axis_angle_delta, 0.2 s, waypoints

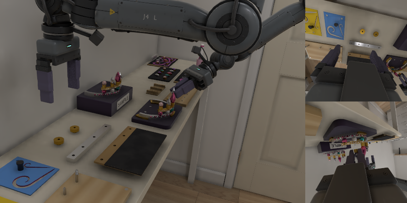R 232 -94 902, 59 64 -49, -74 67 0, 13. L 426 269 991, 0 0 -100, 0 -100 0, 94. Base. Camera 29 817 1247, 27 -88 -38, -94 -33 8

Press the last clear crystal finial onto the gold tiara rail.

right position: 0.0 0.0 -0.3; rotation: -0.43 0.88 0.22 0.1; gripper: 0.0
left position: 0.0 0.0 -0.1
base: 0.0 0.0 0.0
